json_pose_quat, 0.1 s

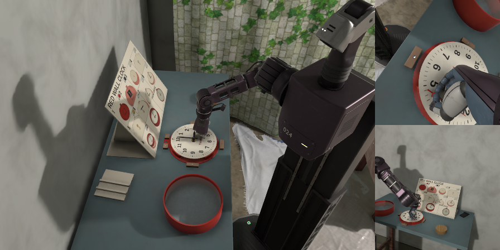R 94 -428 30, -42 -29 -86, 71 49 -51, 0, tips 14 32 90, 16 46 92, 5 37 57, -8 35 51, -18 34 46. Base. Camera 756 319 1092, -42 -56 -72, -81 59 1
{"arm": {"position": [0.094, -0.428, 0.030], "rotation": [0.125, -0.448, -0.854, 0.235], "gripper": 0.000, "thumb": [0.014, 0.032, 0.090], "index": [0.016, 0.046, 0.092], "middle": [0.005, 0.037, 0.057], "ring": [-0.008, 0.035, 0.051], "little": [-0.018, 0.034, 0.046]}, "base": [0.000, 0.000, 0.000]}

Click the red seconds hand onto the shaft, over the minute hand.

{"arm": {"position": [0.094, -0.427, 0.030], "rotation": [0.126, -0.448, -0.853, 0.236], "thumb": [0.014, 0.030, 0.090], "index": [0.016, 0.049, 0.092], "middle": [0.005, 0.037, 0.058]}}
